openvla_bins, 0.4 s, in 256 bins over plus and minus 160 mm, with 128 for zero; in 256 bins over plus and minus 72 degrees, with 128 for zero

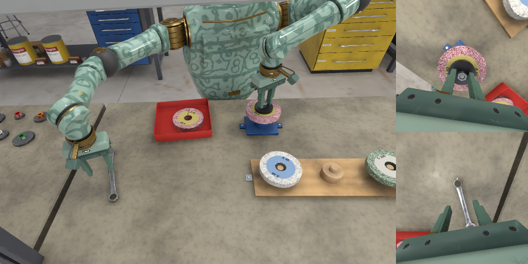R -288 108 720, 6 70 71, -95 25 -16, 50. L 239 -106 873, 7 71 70, -87 38 -30, 28. Base. Camera 678, -6 -71 -71

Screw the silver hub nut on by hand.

128 128 128 128 128 128 116 128 128 128 125 91 91 65 128 128 128
